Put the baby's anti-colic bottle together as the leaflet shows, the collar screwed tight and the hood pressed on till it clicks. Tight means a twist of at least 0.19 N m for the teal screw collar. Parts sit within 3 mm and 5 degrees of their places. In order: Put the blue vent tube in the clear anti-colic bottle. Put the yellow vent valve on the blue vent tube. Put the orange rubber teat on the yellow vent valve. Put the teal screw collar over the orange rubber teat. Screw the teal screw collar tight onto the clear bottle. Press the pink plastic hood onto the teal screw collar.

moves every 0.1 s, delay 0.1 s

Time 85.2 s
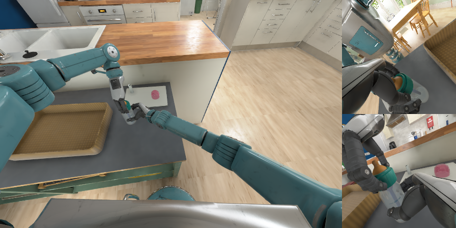C554 R442625340411545489488501599050t515513624i521578626m505578625e546592280 L441607339501600501467500594050t516486624i521420625m504421625e411546301

L499500500500509502500
hold
hold
hold
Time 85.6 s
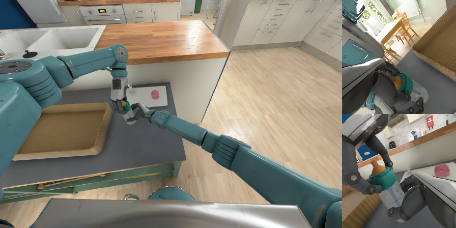C554 R442625339411545489488502599050t515513624i522577626m504578625e546592280 L441607339500600500497500600050t516486624i521420625m504421625e415544303

L500500500501501501500t500486498i499509499m501504500
L500500500501502500500t501500500i500501500m500501500
Lt500501500i500499500m500499500
L500501501500498500500t500501500i500498500m500498500
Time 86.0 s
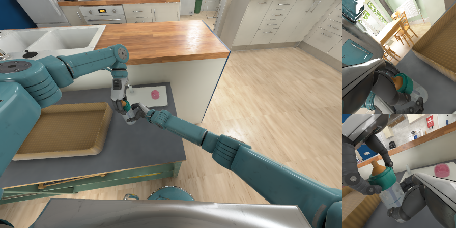C554 R442625340411545489488502599050t515513624i522577626m504578625e545592280 L441607339500600501498499600052t516487624i521420625m504421625e415544303

L500501501500483500500t499501500i500497500m500497500
L500500500500467500500t500502500i500497500m500497500
L499500500500456500500t500507500i500493500m500493500
L500500501501450500500t500506500i500495500m500495500e463501484
